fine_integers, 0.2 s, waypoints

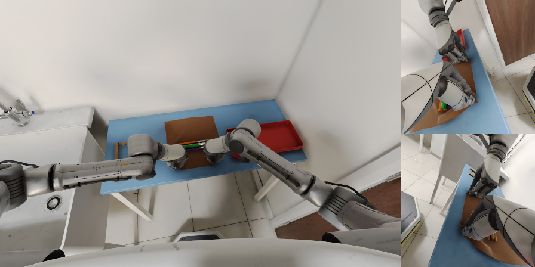R 476 -77 17, -1 -1 -100, 12 99 -1, 0, tips 17 41 135, 18 56 136, 7 47 74, -11 43 66. L 462 68 16, 0 0 -100, -33 94 0, 0, tips 16 -37 134, 18 -55 135, 7 -47 80, -11 -43 72. Base. Head -3 56. Camera 124 -4 755, 56 -3 -83, -5 -100 0
47633,-7688,1687,-1949,-31308,128,0,1681,4053,13505,1838,5561,13574,671,4707,7406,-1085,4347,6607,46155,6808,1607,-5216,30945,31,0,1640,-3744,13400,1806,-5460,13540,701,-4682,8015,-1078,-4313,7171,0,0,0,-546,9759

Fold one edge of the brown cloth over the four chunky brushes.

48150,-7597,2690,-1951,-31301,98,0,1883,5864,12904,2072,3996,12973,671,4707,7106,-1085,4447,6307,46575,6901,2511,-5228,30952,6,51,1740,-4344,13300,1906,-4960,13440,701,-4682,7915,-1078,-4313,7071,4,3,1,-522,9750
